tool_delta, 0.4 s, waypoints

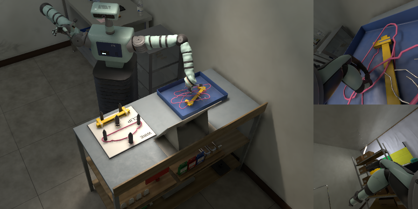R -552 938 1567, 48 6 -88, -74 -51 -44, 81, tips 13 -10 103, 18 89 104, 3 90 105. L 288 1493 1681, 9 99 -12, 4 -13 -99, 0, tips 15 -32 90, 16 -44 92, 5 -37 54. Base. Camera 2349, 1 69 72, 100 -2 0

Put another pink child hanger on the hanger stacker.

R500500500500500500500 L502512434500499503500t501495498i501505497m500500501 B500500500
